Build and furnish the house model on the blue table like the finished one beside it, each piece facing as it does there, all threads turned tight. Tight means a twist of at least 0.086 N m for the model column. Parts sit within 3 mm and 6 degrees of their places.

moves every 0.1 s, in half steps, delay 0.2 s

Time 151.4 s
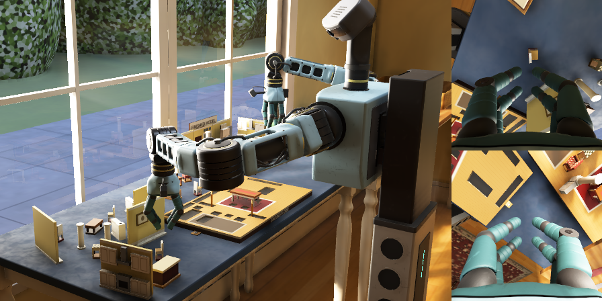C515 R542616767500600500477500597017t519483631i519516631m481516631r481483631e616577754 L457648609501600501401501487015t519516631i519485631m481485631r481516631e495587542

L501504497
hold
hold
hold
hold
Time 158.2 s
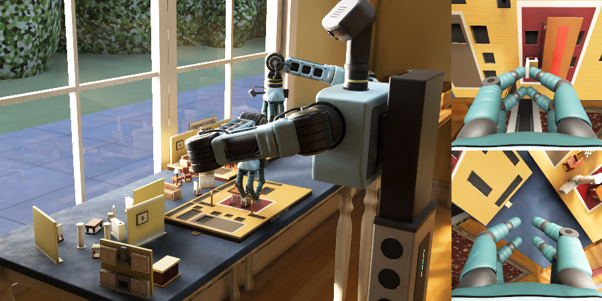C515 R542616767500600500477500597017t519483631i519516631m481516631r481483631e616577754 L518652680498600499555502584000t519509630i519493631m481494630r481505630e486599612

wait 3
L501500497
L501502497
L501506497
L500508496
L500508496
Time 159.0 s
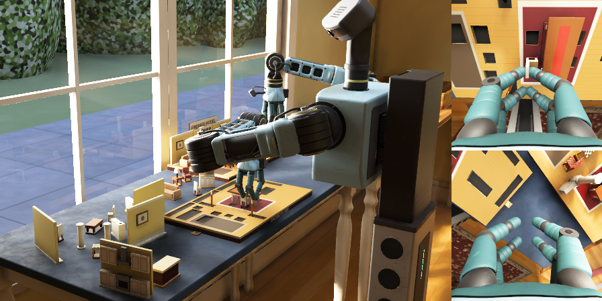C515 R542616767500600500477500597017t519483631i519516631m481516631r481483631e616577754 L518652680498600499555502584000t519509630i519493631m481494630r481505630e486600611

L499508498
hold
hold
L501500497
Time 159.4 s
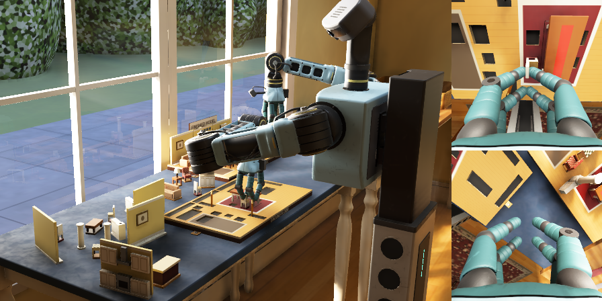C515 R542616767500600500477500597017t519483631i519516631m481516631r481483631e616577754 L518653680498600499555502584000t519509630i519493631m481494630r481505630e486600611

hold
hold
L501502497
L501504497t500493497i500512494m500510495r500490495
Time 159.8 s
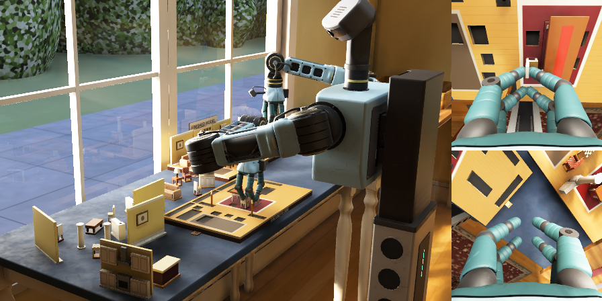C515 R542616767500600500477500597017t519483631i519516631m481516631r481483631e616577754 L518654680498600499555502584000t519509630i519493631m481494630r481505630e486600611

Lt500498499i500504498m500503498r500497498
Lt500501500i500499500m500499500r500501500
Lt500503500i500497500m500497500r500503500
Lt500504500i500496500m500496500r500504500
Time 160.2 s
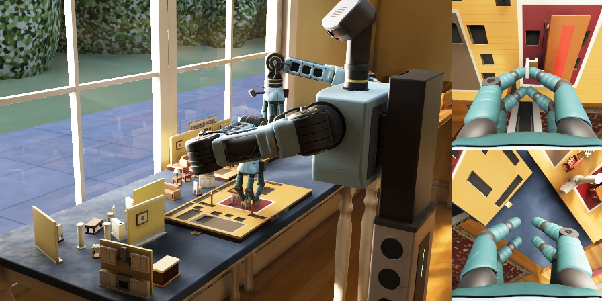C515 R542616767500600500477500597017t519483631i519516631m481516631r481483631e616577754 L518654680498600499555502584002t519510630i519492631m481493630r481507630e486600611

hold
Lt500501500i500496500m500496500r500504500
Lt500501501m500496501r500504501
L501496497
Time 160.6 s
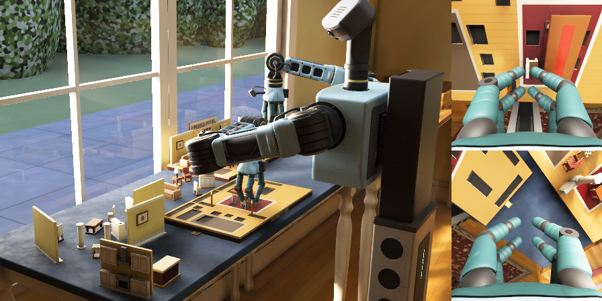C515 R542616767500600500477500597017t519483631i519516631m481516631r481483631e616577754 L518654680498600499555502584009t519513630i519488631m481490630r481510630e486601611

L501480497
L496460495500498500500i500499500m500498501r500502501
L483434490500484500500
L460416480500466500500m500499500r500501500
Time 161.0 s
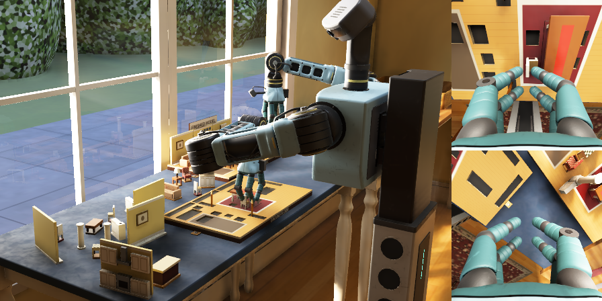C515 R542616767500600500477500597017t519483631i519516631m481516631r481483631e616577754 L518652680498600499555502584012t519514631i519486631m481487631r481513631e486599611

L421420463503434501500
L383436445503404501500t500506500i500495500m500494500r500506500
L356456435503380501500t500510500i500491500m500490500r500510500
L344472429500370500500m500491500r500509500
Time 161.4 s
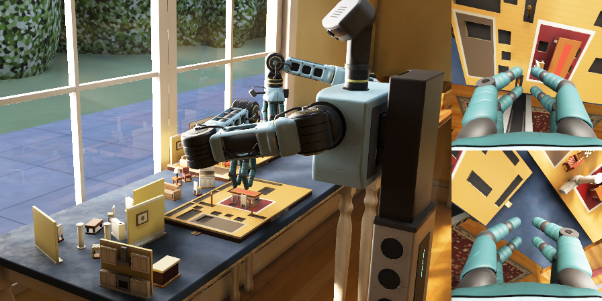C515 R542616767500600500477500597017t519483631i519516631m481516631r481483631e616577754 L507639675498600500526501596014t519515631i519485631m481485631r481515631e482594604

L342480428500368500500
L340484428500366500500
L340484428501366502500
L339484426501366502500
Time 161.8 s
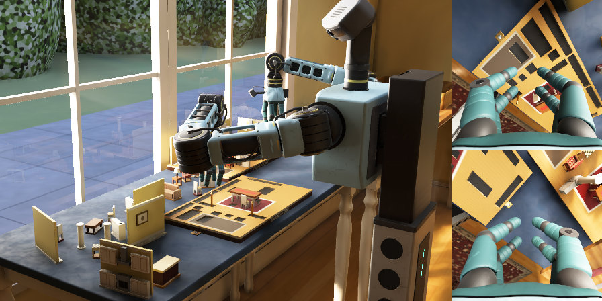C515 R542616767500600500477500597017t519483631i519516631m481516631r481483631e616577754 L481635664500600500454500589031t519524631i519477631m481477631r481523631e479592588

L339486426501366502500
L339486426501366502500
L340488428501366502500
L344492429499368503500
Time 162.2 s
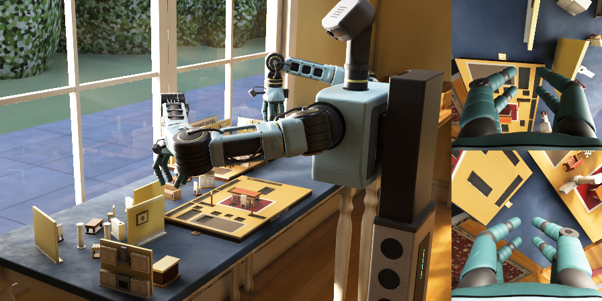C515 R542616767500600500477500597017t519483631i519516631m481516631r481483631e616577754 L454632652500600500405500532031t519524631i519477631m481477631r481524631e479590581

L355518433499378503500
L374546443499394503500
L412578458499424503500
L447596474499454503500
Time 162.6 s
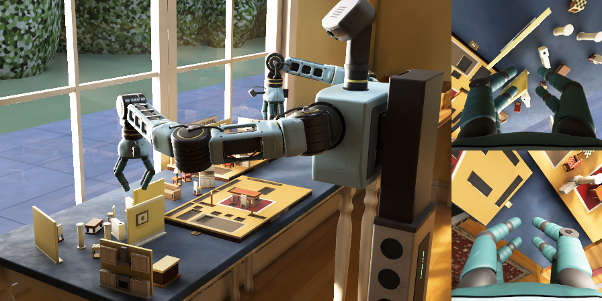C515 R542616767500600500477500597017t519483631i519516631m481516631r481483631e616577754 L430634641501600500407501463031t519524631i519477631m481476631r481524631e479589583

L477590486499478503500
L491570495
L499542498
hold
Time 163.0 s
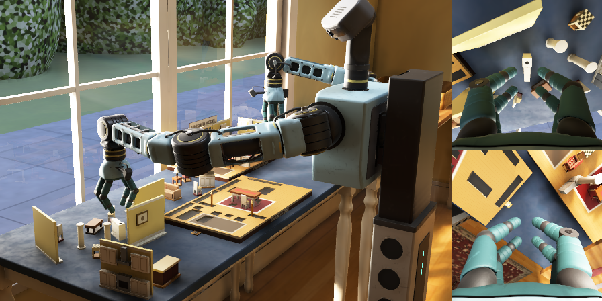C515 R542616767500600500477500597017t519483631i519516631m481516631r481483631e616577754 L423648638501600500417501444031t519524631i519477631m481476631r481524631e479593586

hold
hold
hold
L504518499
L504536499
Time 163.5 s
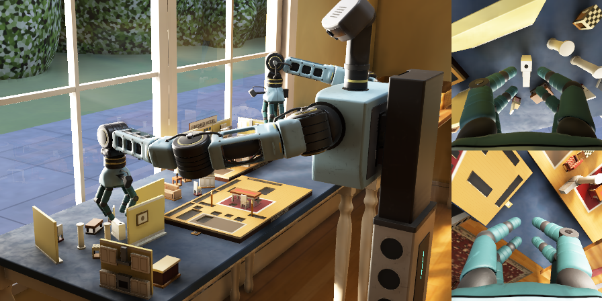C515 R542616767500600500477500597017t519483631i519516631m481516631r481483631e616577754 L423651638500600500417500444031t519524631i519477631m481476631r481524631e479594586

L504546499
L503542497
L501526497
hold
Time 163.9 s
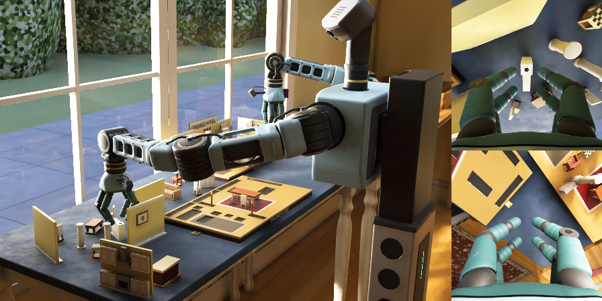C515 R542616767500600500477500597017t519483631i519516631m481516631r481483631e616577754 L423656638500600500417500444031t519524631i519477631m481476631r481524631e480597587

L502504499
Lt500494500i500505500m500506500r500494500
Lm500510500r500490500
Li500505500m500505500r500495500
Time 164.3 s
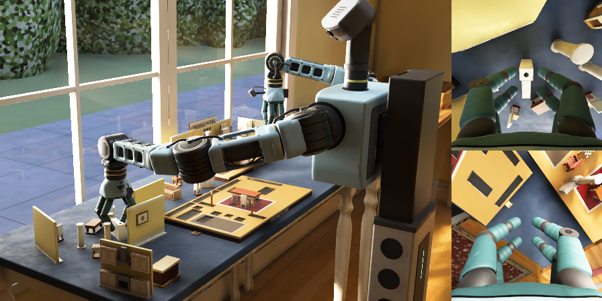C515 R542616767500600500477500597017t519483631i519516631m481516631r481483631e616577754 L423659638500600500417500444031t519524631i519477631m481477631r481524631e480597587

Lt500494500i500505500m500505500r500495500
Li500505500m500503500r500497500
Lt500498499i500503499m500504499r500496499
Lt500495498i500509497m500509497r500491497
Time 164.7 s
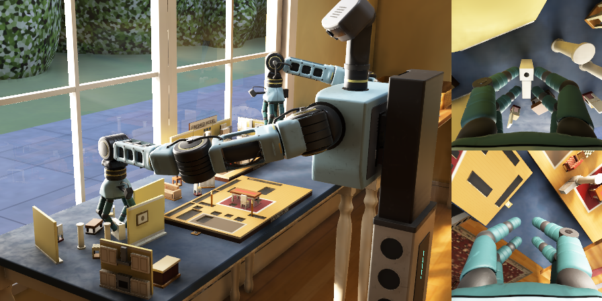C515 R542616767500600500477500597017t519483631i519516631m481516631r481483631e616577754 L423659638500600500417500444019t519517631i519482631m481484631r481516631e480597587

Lt500491496i500515494m500514494r500486494
Lt500490496i500516494m500514494r500486494
Lt500490496i500515494
hold
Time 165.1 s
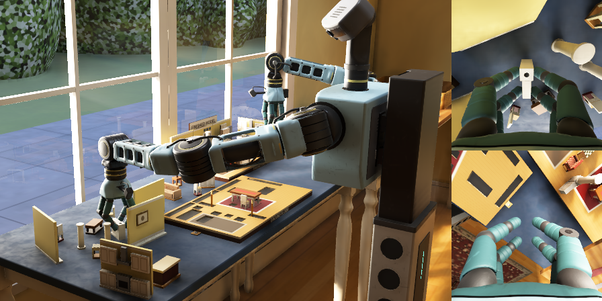C515 R542616767500600500477500597017t519483631i519516631m481516631r481483631e616577754 L423659638500600500417500444016t519515631i519484631m481487630r481513630e480597587

hold
hold
L503478497
L504454499
L506412498500502500500
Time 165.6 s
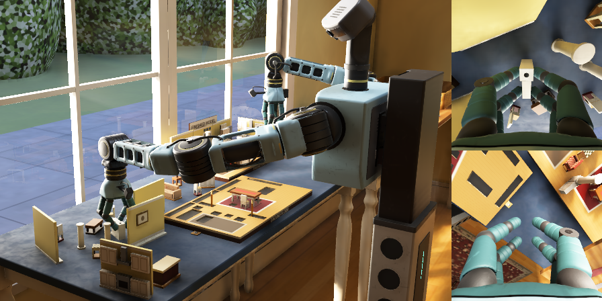C515 R542616767500600500477500597017t519483631i519516631m481516631r481483631e616577754 L423659638500600500417500444015t519515630i519484631m481487630r481513630e480597587

L512378502500508500500
L533356506500524500500
L559358513500546500500
L600388525500576500500
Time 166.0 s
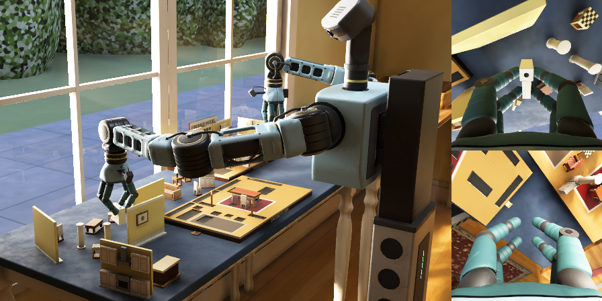C515 R542616767500600500477500597017t519483631i519516631m481516631r481483631e616577754 L424641639500600500415500448015t519515630i519484631m481487630r481513630e479591584

L632424533499604498500
L656460539499622498500
L665484542499630498500
L670496544499634498500
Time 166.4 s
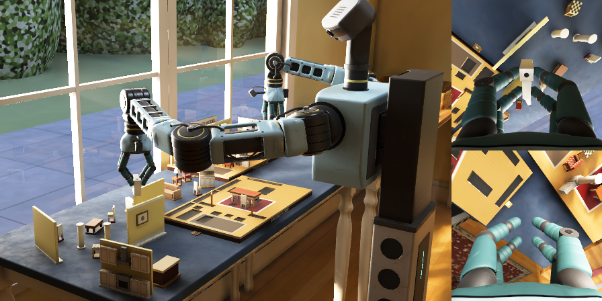C515 R542616767500600500477500597017t519483631i519516631m481516631r481483631e616577754 L443626644499600500400499496015t519515630i519484631m481487630r481513630e479588578

L672502543499636496500
L673502545499636496500e496494523
L672502543499636496500e494486535
L670502544499634496500e494490550
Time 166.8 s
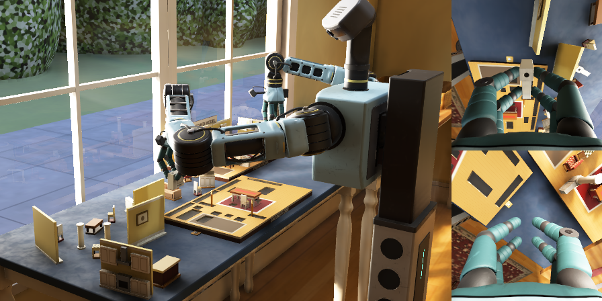C515 R542616767500600500477500597017t519483631i519516631m481516631r481483631e616577754 L471626652499600500425499566015t519515630i519484631m481487630r481513630e479589577

L672502543499634496500e495484569
L670504544499634496500i500516493e498484581
L668508543499632498500e503488594
L650526537501620497500e509500591
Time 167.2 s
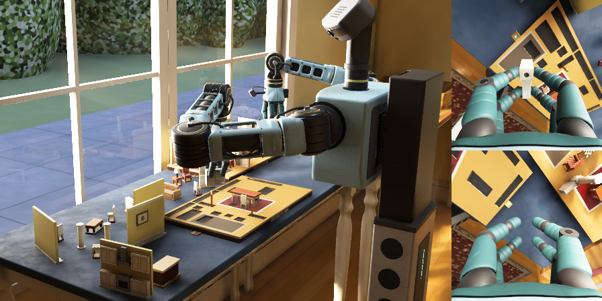C515 R542616767500600500477500597017t519483631i519516631m481516631r481483631e616577754 L498626659499600500491500600015t519515630i519484631m481487630r481513630e478586587

L628544530501602497500e514518583
L587560519501568497500
L549564510501538497500
L522556502501516497500
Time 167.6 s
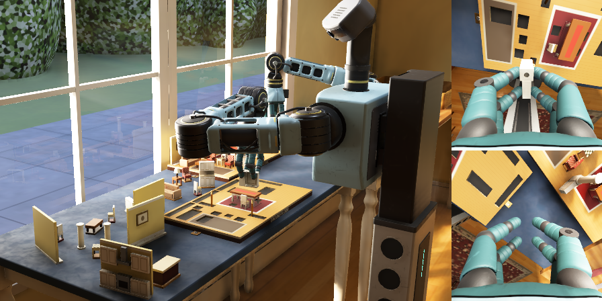C515 R542616767500600500477500597017t519483631i519516631m481516631r481483631e616577754 L520632665499600500549501587015t519515630i519484631m481487630r481513630e480587601

L508538499
L504522499
L501512497
hold
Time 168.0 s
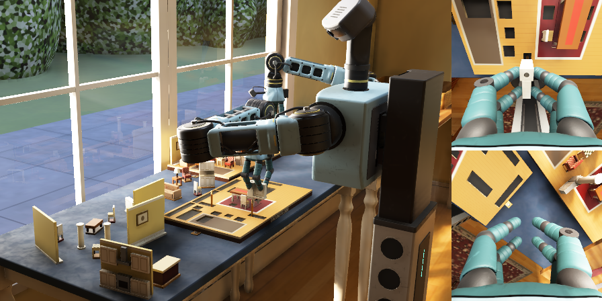C515 R542616767500600500477500597017t519483631i519516631m481516631r481483631e616577754 L522640666500600500555500584015t519515630i519484631m481487630r481513630e481591602

hold
hold
L501500497
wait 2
L501500497
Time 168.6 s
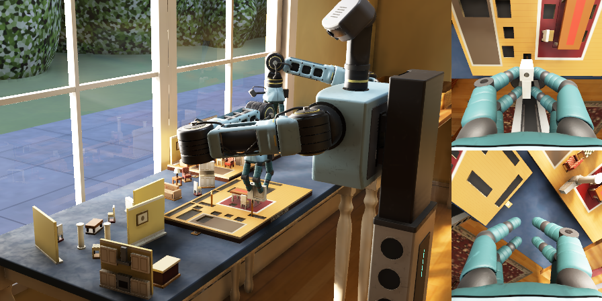C515 R542616767500600500477500597017t519483631i519516631m481516631r481483631e616577754 L523641666500600500555500584015t519515630i519484631m481487630r481513630e481591602

L503502497501500502500
L504506499
L504508499
L503510497
L501512497
L501514497
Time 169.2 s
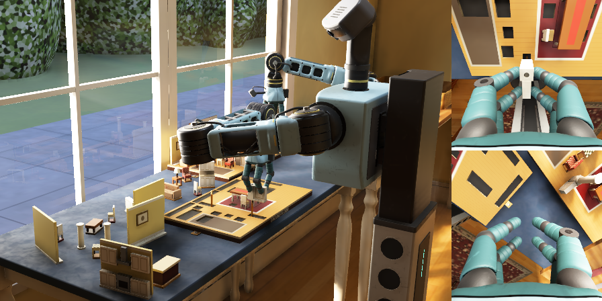C515 R542616767500600500477500597017t519483631i519516631m481516631r481483631e616577754 L523642666499600500555500584015t519515630i519484631m481487630r481513630e481592602

L501514497
L501512497
L501512497
L499512498
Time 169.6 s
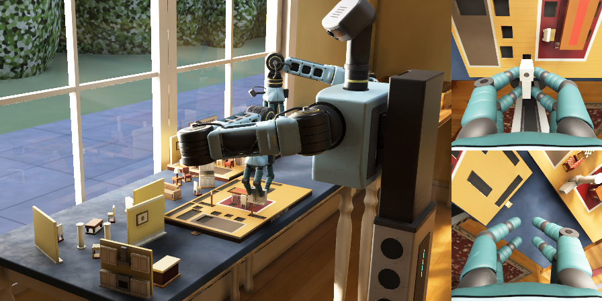C515 R542616767500600500477500597017t519483631i519516631m481516631r481483631e616577754 L523644666499600500555500584015t519515630i519484631m481487630r481513630e481593602

L499514498
L499514498
L501514497
L501512497
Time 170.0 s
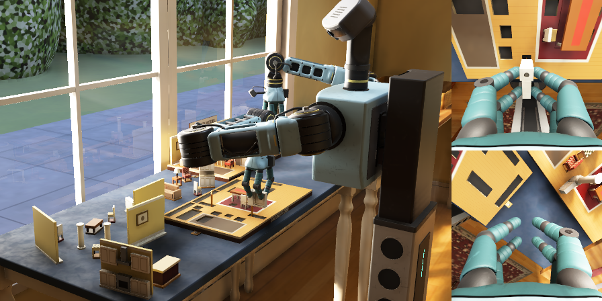C515 R542616767500600500477500597017t519483631i519516631m481516631r481483631e616577754 L523646666499600500555500584015t519515630i519484631m481487630r481513630e481594602

L501512497
L501512497
L501512497
L501512497
